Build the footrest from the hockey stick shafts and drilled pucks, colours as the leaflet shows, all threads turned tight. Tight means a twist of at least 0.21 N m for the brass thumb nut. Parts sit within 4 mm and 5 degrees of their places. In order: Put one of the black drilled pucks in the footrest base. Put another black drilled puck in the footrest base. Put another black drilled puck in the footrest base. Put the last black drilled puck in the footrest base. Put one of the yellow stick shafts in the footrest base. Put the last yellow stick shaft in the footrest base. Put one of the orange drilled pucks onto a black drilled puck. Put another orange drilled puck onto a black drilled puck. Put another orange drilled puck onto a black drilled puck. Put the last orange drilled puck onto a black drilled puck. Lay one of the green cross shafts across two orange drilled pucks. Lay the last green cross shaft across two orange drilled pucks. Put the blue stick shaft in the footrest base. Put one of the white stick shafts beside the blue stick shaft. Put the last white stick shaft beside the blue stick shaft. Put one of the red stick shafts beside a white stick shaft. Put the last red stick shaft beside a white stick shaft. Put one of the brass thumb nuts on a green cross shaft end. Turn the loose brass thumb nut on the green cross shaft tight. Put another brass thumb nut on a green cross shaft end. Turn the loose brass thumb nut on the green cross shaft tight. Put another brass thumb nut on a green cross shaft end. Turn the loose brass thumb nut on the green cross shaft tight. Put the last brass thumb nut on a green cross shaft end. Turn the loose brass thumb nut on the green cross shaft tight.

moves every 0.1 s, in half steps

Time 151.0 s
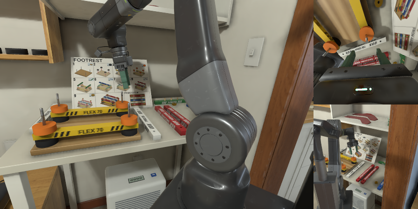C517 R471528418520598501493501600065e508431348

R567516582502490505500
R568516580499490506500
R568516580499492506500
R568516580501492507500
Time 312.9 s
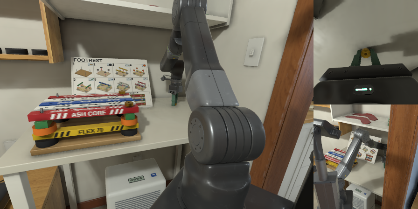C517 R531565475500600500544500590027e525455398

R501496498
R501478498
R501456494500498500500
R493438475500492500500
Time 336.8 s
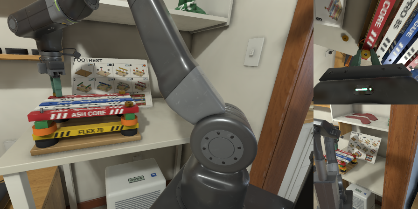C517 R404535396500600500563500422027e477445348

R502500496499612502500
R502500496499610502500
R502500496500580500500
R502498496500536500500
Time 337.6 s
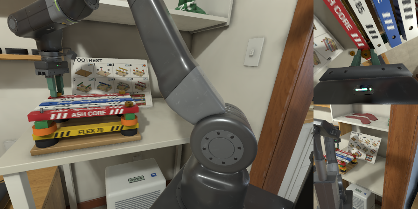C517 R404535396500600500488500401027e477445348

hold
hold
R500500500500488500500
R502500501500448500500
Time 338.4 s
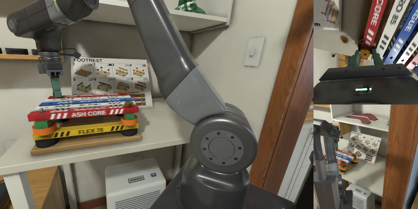C517 R404535396500600500571500429038e477445348

R503498499500388500500
R502500501500390500500
R502498501498390499500
R503498499498390499500
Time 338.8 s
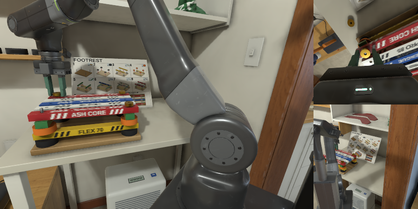C517 R404535396500600500600500506038e477445348

R501498498500390500500
R501498498500390500500
R503498499500388500500
R502500501500388500500
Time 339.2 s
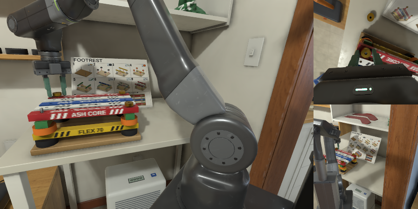C517 R404535396500600500561500579038e477445348

R502498501500390500500
R503498499500390500500
R503498499500390500500
R503500499500390500500
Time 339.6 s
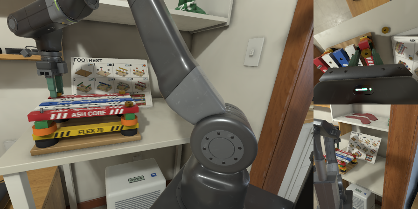C517 R404535396500600500482500598038e477445348

R503500499500390500500
R503498499500390500500
R502498501500388500500
R502498501500388500500
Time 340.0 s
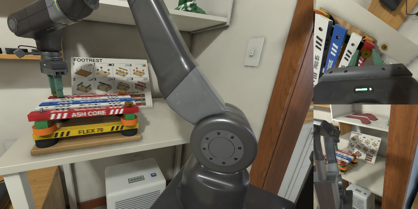C517 R404535396500600500414500551038e477445348

R503498499500390500500
R501498498500390500500
R501498498500390500500
R502498501500390500500
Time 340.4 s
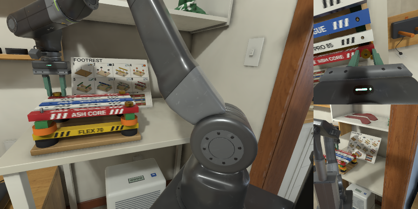C517 R404535396500600500405500470038e477445348

R503498499500400500500
R503498499500440500500
hold
R502498501499498502500
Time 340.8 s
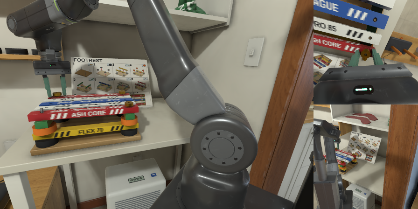C517 R404535396500600500422500438038e477445348

hold
hold
R503500499500500500462
hold
hold
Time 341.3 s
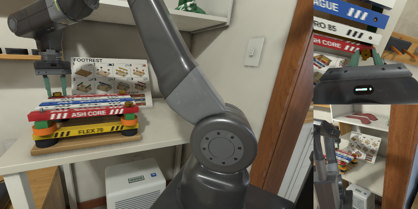C517 R404535396500600500422500437030e477445348

hold
hold
hold
R503498499500512500500
R503498499500552500500
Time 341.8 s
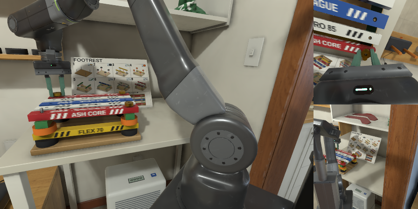C517 R404535396500600500420500440027e477445348

R503498499500592500500
R503498499500608500500
R503498499500610500500
R504498500500610500500
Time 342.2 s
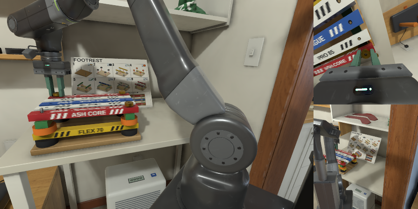C517 R404535396500600500401500512027e477445348

R504498500500610500500
R504498500500612500500
R504498500500612500500
R505498498500610500500
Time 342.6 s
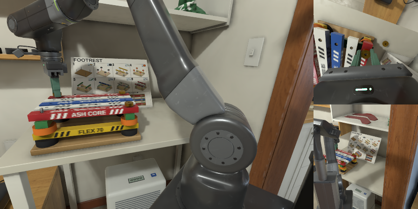C517 R403535396500600500443500582027e477445348

R507498499500610500500
R507498499500610500500
R507498499500612500500
R506498496500612500500
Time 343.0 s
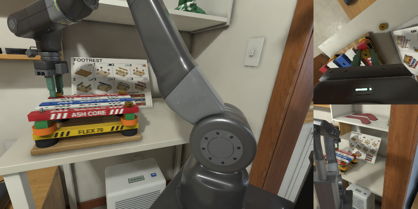C517 R403535396499600500524500597027e477445348

R506498496498610499500
R506498496498610499500
R506498496498610499500
R506498496498612499500
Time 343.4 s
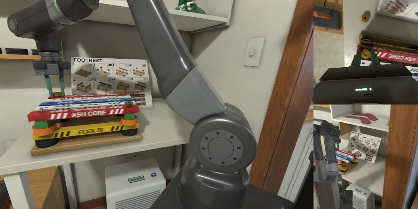C517 R404535397500600501588500547027e477445348

R505498493498612499500
R505498493498610499500
R504498495499610502500
R502498494499610502500
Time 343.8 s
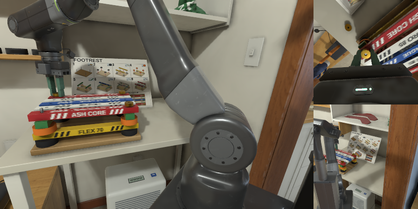C517 R404535397500600501594500465027e477445348

R502498494499610502500
R502498494499610502500
R502498494499612502500
R502498496499612502500
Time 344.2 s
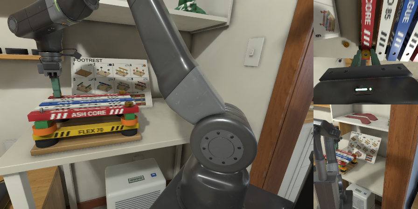C517 R404535396500600500535500407027e477445348

R502498496499600502500
R502498496500558500500
R502498496500520500500
hold
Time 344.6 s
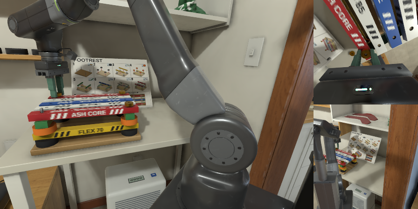C517 R404535396500600500488500401027e477445348

hold
R502498496500498500511
hold
hold
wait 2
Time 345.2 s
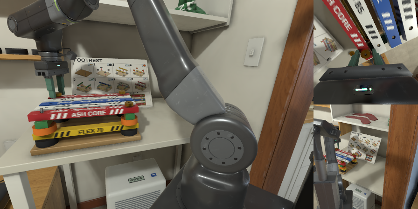C517 R404535396500600500488500401038e477445348

hold
R502498501500488500500
R502498501500448500500
R502498501499408502500
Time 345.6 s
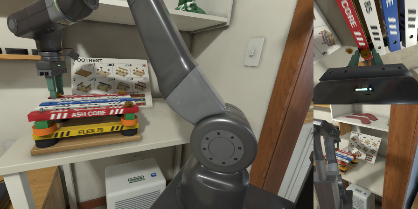C517 R404535396500600500516500401038e477445348

R501500498499392502500
R503498499500390500500
R503498499500390500500
R502498501500390500500
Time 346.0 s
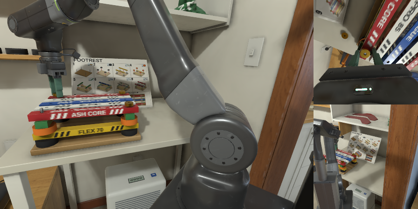C517 R404535396500600500584500446038e477445348

R502498501500390500500
R503500499500388500500
R503500499500388500500
R501498498500390500500
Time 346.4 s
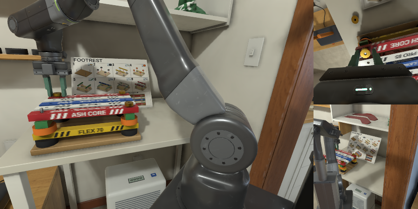C517 R404535396500600500596500527038e477445348

R501498498500390500500
R503498499500390500500
R502498501500390500500
R502498501500390500500
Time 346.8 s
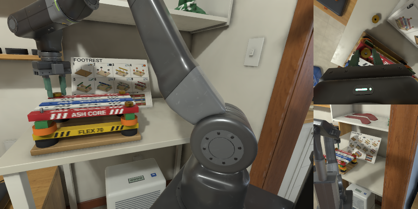C517 R404535396500600500544500590038e477445348

R503500499500388500500
R503498499500388500500
R503498499500390500500
R503498499500390500500
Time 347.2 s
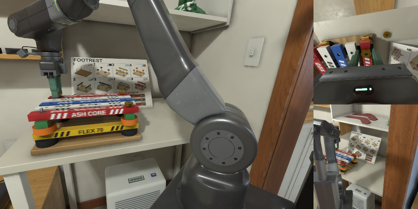C517 R404535396500600500462500592038e477445348

R503498499500390500500
R502498501500390500500
R502498501500390500500
R503498499500388500500
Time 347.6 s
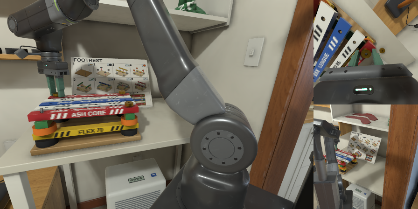C517 R404535396500600500405501533038e477445348

R501498498500388500500
R501498498499390502500
R502500501499390502500
R504498502500400500500
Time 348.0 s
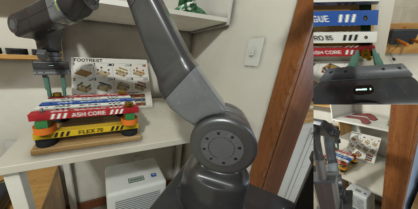C517 R404535396500600500412500452038e477445348

R503498499500440500500
hold
hold
R503498499502500501462
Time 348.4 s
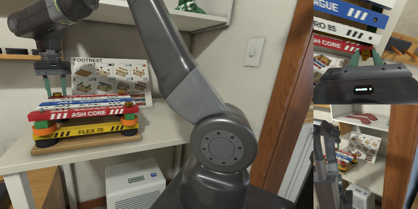C517 R404535396500600500422500437038e477445348

hold
hold
R502500501
R502500501500502500500
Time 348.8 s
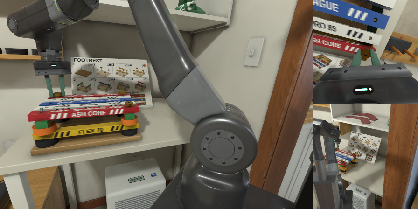C517 R404535396500600500422500437027e477445348

R502500501500532500500
R502500501500578500500
R502500501500606500500
R502500501500612500500
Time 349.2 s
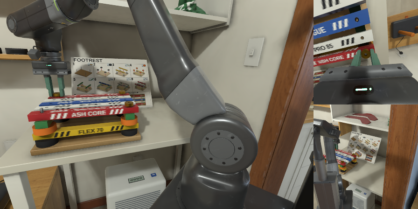C517 R404535396500600500400500493027e477445348

R502500501500614500500
R504500502499616502500
R504500500500614500500
R506500501500614500500
